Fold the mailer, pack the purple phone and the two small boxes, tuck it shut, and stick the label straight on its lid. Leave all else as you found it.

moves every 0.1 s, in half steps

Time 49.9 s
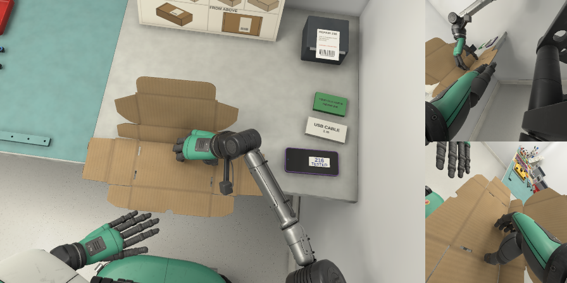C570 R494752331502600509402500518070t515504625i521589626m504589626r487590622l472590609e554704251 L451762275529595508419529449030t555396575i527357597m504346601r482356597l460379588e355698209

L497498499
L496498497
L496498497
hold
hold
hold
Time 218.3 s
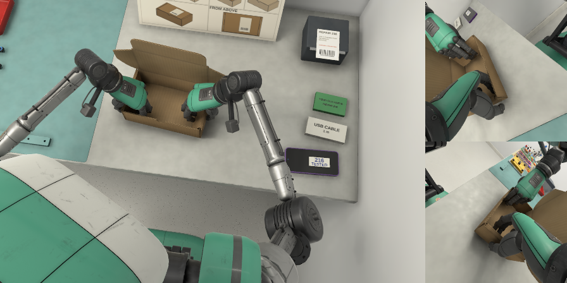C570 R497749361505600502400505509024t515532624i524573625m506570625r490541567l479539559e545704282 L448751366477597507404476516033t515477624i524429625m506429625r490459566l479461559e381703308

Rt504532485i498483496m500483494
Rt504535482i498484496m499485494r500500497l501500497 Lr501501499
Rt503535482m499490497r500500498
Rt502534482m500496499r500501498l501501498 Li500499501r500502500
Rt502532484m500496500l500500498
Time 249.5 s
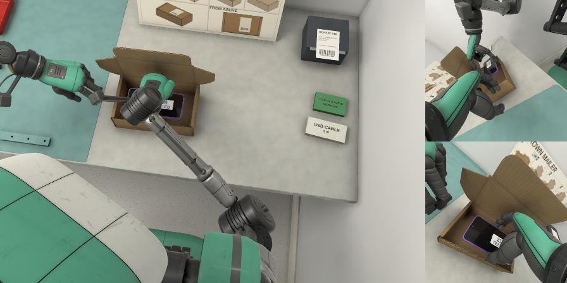C570 R466732363500600500513500599065t515507625i523587626m507587625r490542556l478541551e522712284 L424732366520598501403520511032t515477624i524430625m506430625r490460566l478461560e360701295

hold
hold
R500524509
R501550517
R501564517
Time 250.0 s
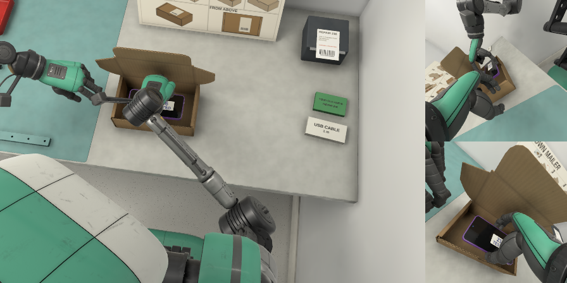C570 R466737365500600500512500599065t515507625i523587626m507587625r490542556l478541551e522713283 L424732366520598501403520511032t515477624i524430625m506430625r490460566l478461560e360701295

R502558514
R502556513
R502554510
R501540506
R501524502
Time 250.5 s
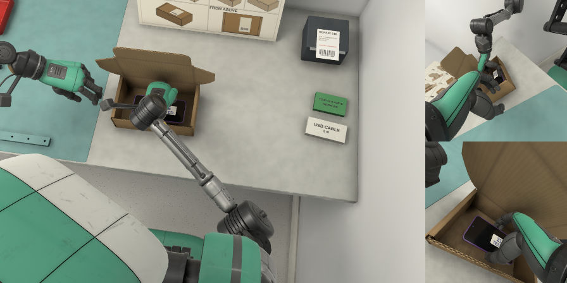C570 R466751368500600499512501599065t515507625i523587626m507587625r490542556l478541551e522714281 L424732366520598501403520511032t515477624i524430625m506430625r490460566l478461560e360701295

R501514502
R500514500
hold
hold
hold
R500504500t501511500i500494500m500494500
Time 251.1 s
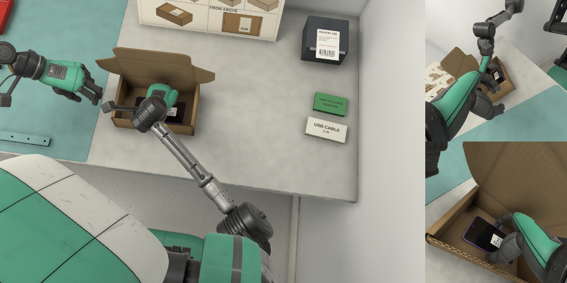C570 R466754368500600500512500599065t515507625i523587626m507587625r490542556l478541551e521715280 L424732366520598501403520511032t515477624i524430625m506430625r490460566l478461560e360701295

Rt500501500i500500501m500500501
Rt500499500i500501500m500501500
Rt500499500i500502500m500502500
Rt500499500i500502500m500503500
Rt500498500i500503500m500504500
Rt500496500i500504500m500507500r500499503l500500502
Rt501495500i500505499m500507500l500499503
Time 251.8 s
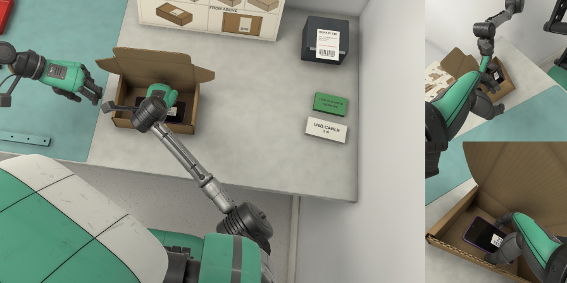C570 R466754368500600500512500599073t514503625i524591626m506590625r490542557l478541552e521715280 L424732365520598501403520511032t515477624i524430625m506430625r490460566l478461560e360701295

Rt501495500m500506500r500497504l501497504
Rt501498500i500501500r500499506l501499505
Rm500504501
Ri500499500l500500503
Rt500501500i500499500m500499501r500500502l500500502
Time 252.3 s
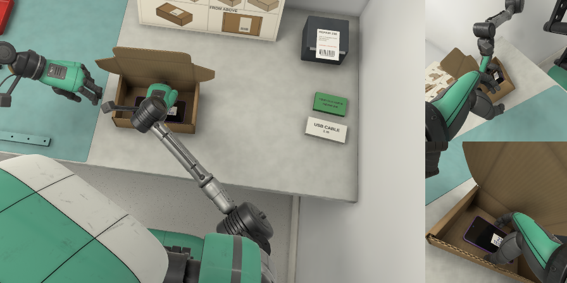C570 R466754368500600501512499599078t515501625i524593626m506594625r490540565l479539559e521715280 L424732365520598501403520511032t515477624i524430625m506430625r490460566l478461560e360701295

Rt500507500i500496500m500495500r500501500l500500499
Rt500513501i500494501m500493500r500500497l501500497
R501500497t501516500i500492500m500489499
R500482500502498499500t501528498i499487500m500485498r500500497l501501498
R498458501508494498500t502530496i499486499m500484498r500500497l500501498e514494507
R497430499519494498500t501525497i499487499m499485498l500500498e520494504
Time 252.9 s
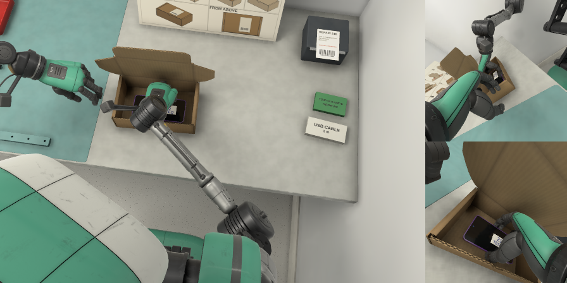C570 R466750368500600502511498599064t515508625i523588626m507588625r490540561l479540555e522714281 L424732366520598501403520511032t515477624i524430625m506430625r490460566l478461560e360701295

R500416491522498496500t500515499i500492500m499490499r500500497l500500498e521496499
R509412478513502498500t499506500i500497500m500495500l500501498
R524416471500502500500t499502500i500499500m500497500r500501497l500501498
R560446474492504502500t499501500i500501500m500498500r500501499l500501499
R593476480491506500500t500504500r499502500
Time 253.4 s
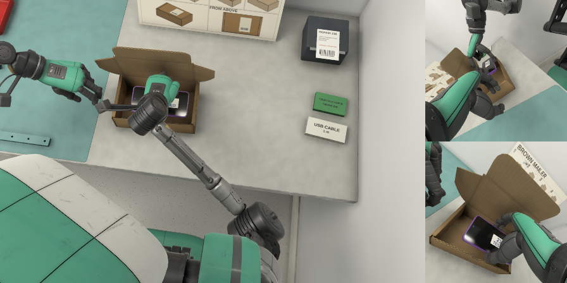C570 R471731364501599510511490599067t515505625i524588626m506588625r490541557l478541552e528713280 L424732366521598501403520511032t515477624i524430625m506430625r490460566l478461560e360701295

R614498484491508500500t500506500i500499500m500497500
R616502483492508502500t500498499i500501500m500503500r500499505l500499505e571490462
R617502485492508502500r500499505e572486461
R615500485492508502500m500503500l500499503e568482461
R590500488494508501500r500500502l500500502
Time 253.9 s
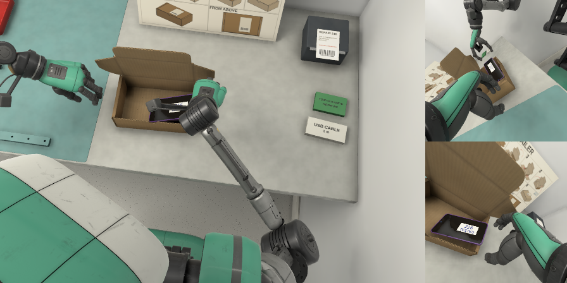C570 R499731360500600503518497598069t515505624i524589626m506589625r490541562l478540557e546711270 L424732366520598501403520511032t515477624i524430625m506430625r490460566l478461560e360701295

R546500494r500500502
Rr500500502l501500502
Rr500500502
R513500498
R551500496498502501500l500499501
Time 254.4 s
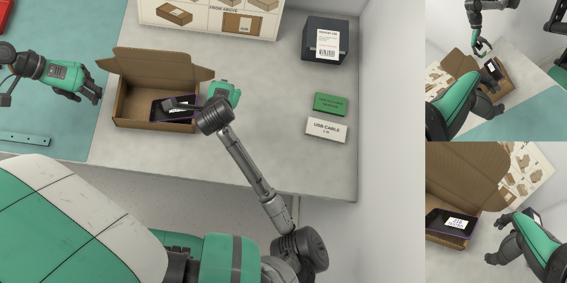C570 R506731359500600502520498598069t515505624i524589626m506589625r490541565l479540559e549710267 L424732366520598501403520511032t515477624i524430625m506430625r490460566l478461560e360701295

R585502493 L500500500
R602502491497504499500 L500500500499502498500
R604504491
R607504492499504498500
R610508494
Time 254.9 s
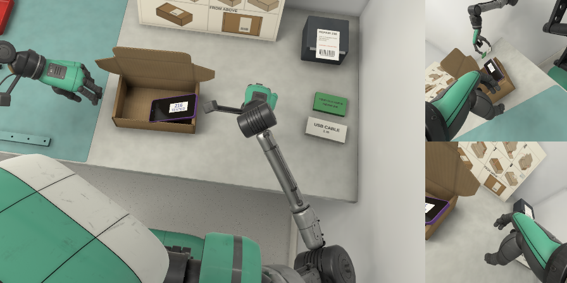C570 R530732357500600500522500597069t515505624i524589626m506589625r490541566l478539560e560704257 L424732366521598500403521512032t515477624i524430625m506430625r490460566l478461560e361701295

R615508494500502500500
R616508494500502500500
R614508493500504500500
R612508493
R612508493
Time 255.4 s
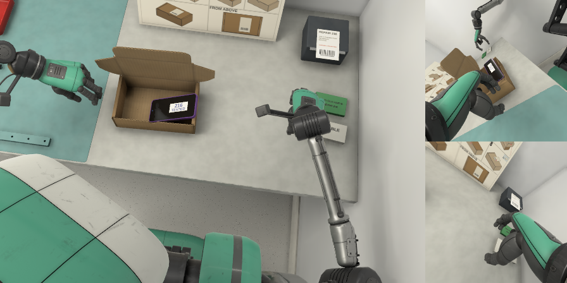C570 R558735355500600500525500597069t515505624i524589626m506589625r490541566l478539560e569696248 L424732366521598500403521512032t515477624i524430625m506430625r490460566l478461560e361701295

R615508494500502500500
R616508494500504500500
R599506495e517474494
R556504498
R517500499
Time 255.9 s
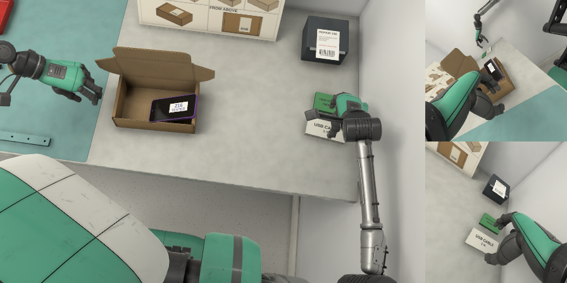C570 R583737354499600500526500596069t515505624i524589626m506589625r490541566l478539560e573689245 L424732366521598500403521512032t515477624i524430625m506430625r490460566l478461560e360701295

R499500498
hold
L500500500500498500500t500502500i500498500m500497500
L508496498497488499500t500508500i500492500m500492500
L517492494493474499500t500513500i500487500m500487500
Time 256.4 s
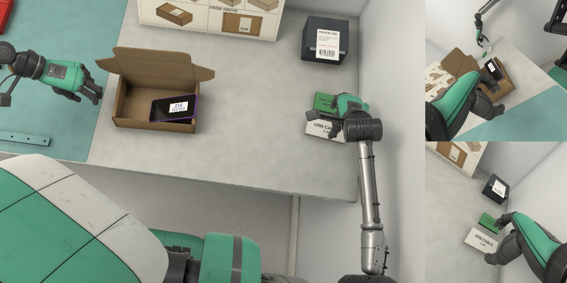C570 R583737353500600500526500596069t515505624i524589626m506589625r490541566l478539560e573689245 L424732366521598501403521511035t515478624i524428625m506428625r490460566l478461560e360701295

L523490493491464500500t500516500i500484500m500484500
L525490492488462499500t500514500i500486500m500486500
L525488492490462498500t500509500
L525488492490462498500
L526490494490462498500
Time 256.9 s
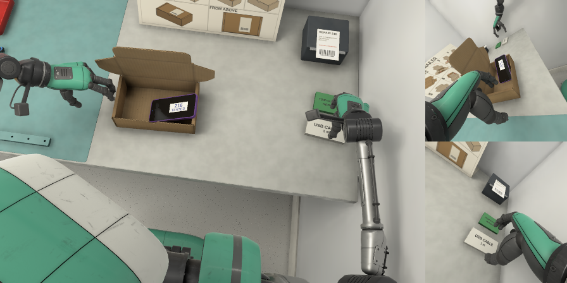C570 R583737353500600500526500596069t515505624i524589626m506589625r490541566l478539560e573689245 L430730364522597499405522476075t515498624i524408625m506408625r490460566l478461560e358703289

L526490494488462499500
L527490492488462499500
L527490492491462500500
L530492493490462498500
L533492495490462498500
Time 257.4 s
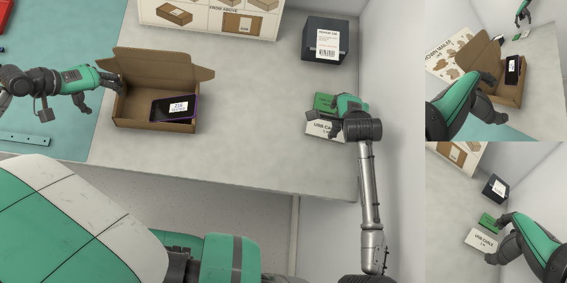C570 R583737353500600500526500596069t515505624i524589626m506589625r490541566l478539560e573689245 L437727362524597498419519445076t515499624i524408625m506408625r490460566l478461560e358705285

L540496496489462496500
L550500498492462493500
L556504498491462491500
L559504499491462491500
L559502499491462491500
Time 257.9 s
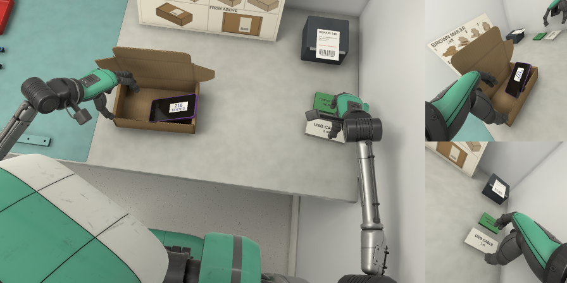C570 R583737353500600500526500596069t515505624i524589626m506589625r490541566l478539560e573689245 L450727362530595498442517420076t515499624i524408625m506408625r490460566l478461560e367712283

L559502499493462490500
L561504498493462490500
L559506499494462492500
L564508500493462490500
L570512502492464488500
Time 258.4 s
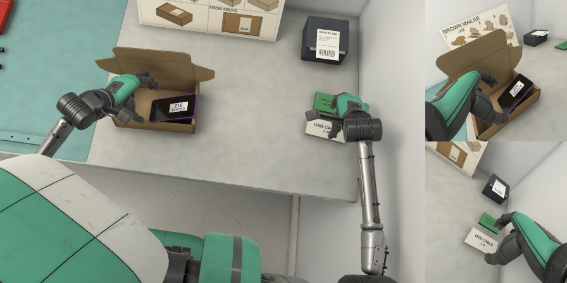C570 R583737353500600500526500596069t515505624i524589626m506589625r490541566l478539560e573689245 L465728361538592504473515405076t515499624i524408625m506408625r490460566l478461560e384720280

L581524508491466486500e573514501
L587534512490466485500e553502519
L565528511494476487500e530496521
hold
L503502501
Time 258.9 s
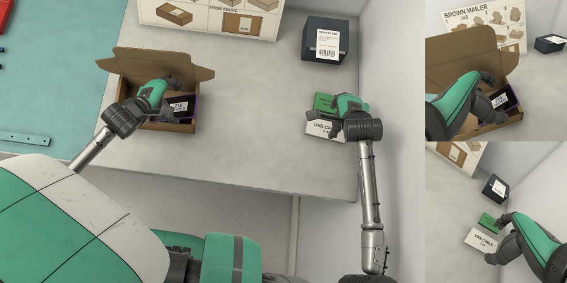C570 R583737353500600500526500596069t515505624i524589626m506589625r490541566l478539560e573689245 L482734364547588507496510401076t515499624i524408625m506408625r490460566l478461560e396721282

hold
hold
L507508506496502502500e494494520
L515516513492504502500e493486541
L518520516489506501500e495484546
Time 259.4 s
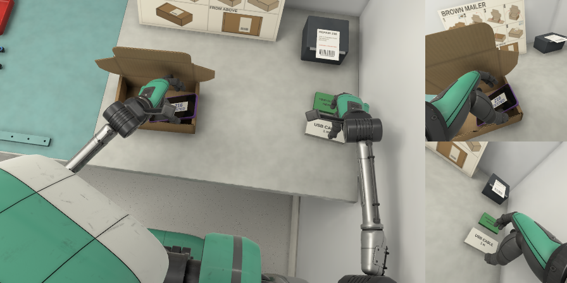C570 R583737353500600500526500596069t515505624i524589626m506589625r490541566l478539560e573689245 L483735364546589505495508400076t515499624i524408625m506408625r490460566l478461560e395720286

L518518514489506501500e500484538
L512516507492504502500e500488529
L509514505494504501500e497490521
L507514501496502500500e500494513
L507512501496502500500
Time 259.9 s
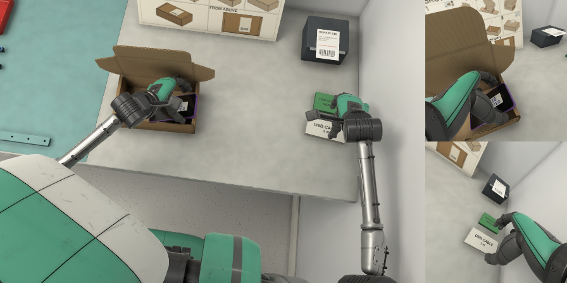C570 R583737353500600500526500596069t515505624i524589626m506589625r490541566l478539560e573690245 L486740366545589497491501400076t515499624i524408625m506408625r490460566l478461560e395717292

L505506502
hold
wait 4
L501500502
hold
hold
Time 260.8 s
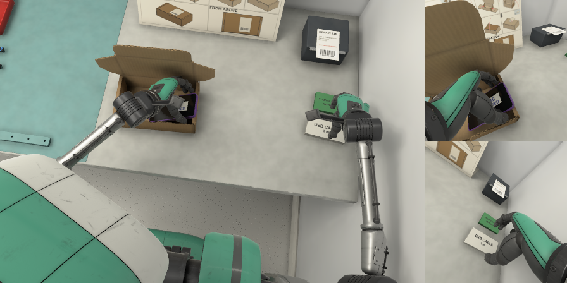C570 R583737353500600500526500596069t515505624i524589626m506589625r490541566l478539560e573689245 L487741366545589496490500400075t515498624i524408625m506408625r490460566l478461560e396716293

hold
Lt500493500i500505500m500505500
Lt500488500i500511500m500511500
Lt500493500i500502500m500502500
Lt501483500i500505501m500505500r500500497l501500498
Lt502471497i499511500m500511498
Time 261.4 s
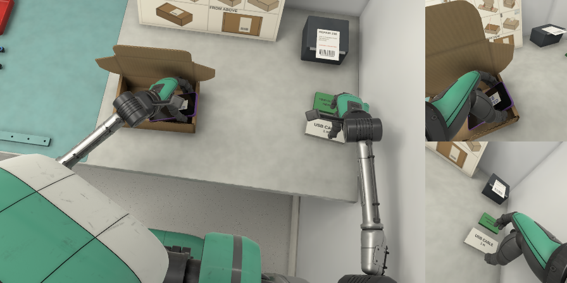C570 R583737353500600500526500596069t515505624i524589626m506589625r490541566l478539560e573689245 L487741366545589496490500400065t515492625i524411626m506412625r490460564l479461559e396716293

Lt502470496i499514500m500514498r500500497l501500497
Lt502468495i499518499m500517497r500500497
Lm500518497r500500497l501500497
Lr500500497
Lt502468494m499517497r500500497l500500498
Ll500500498
L500498500r500499497l500499498
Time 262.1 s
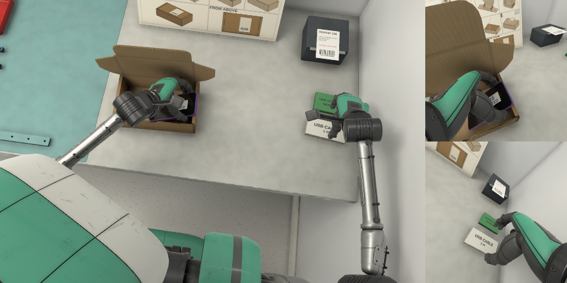C570 R583737353500600500526500596069t515505624i524589626m506589625r490541566l478539560e573689245 L487741366545589496490500400064t515491625i524412626m506413625r490460559l479461554e396716293

L497492499
L494486501
L484486503501500506500r499499499l500499499
L473494504501500515500
L467508505501500526500
